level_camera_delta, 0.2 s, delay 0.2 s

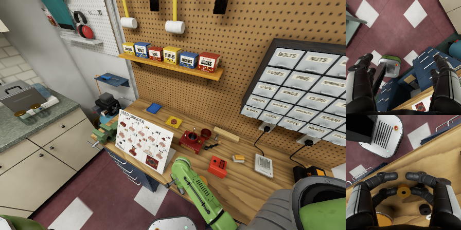R 40 798 215, 0 100 0, -55 0 83, 13, tips 19 -17 130, 18 12 129, -18 21 130, -18 -20 130. L -677 541 -1, 0 100 0, -25 0 97, 126, tips 18 74 147, 18 -74 147, -18 -74 147, -18 74 147. Base. Head -6 44. Camera 798, 0 70 71, 100 0 0

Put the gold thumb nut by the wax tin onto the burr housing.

R500500500500500500489t500504498i500493496m500490495r500510496 L500500500500500500500 B500500500
